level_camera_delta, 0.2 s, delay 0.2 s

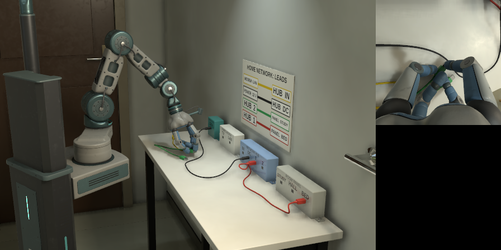R 3 632 1842, 32 92 -24, -60 0 -80, 10, tips 0 -16 158, 32 0 157, 0 14 158, 12 0 137. Base. Camera 666, 0 28 96, 100 0 0

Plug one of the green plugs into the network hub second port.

R500491501490500487490t500505497i500500500m500492496r500500500 B500500500
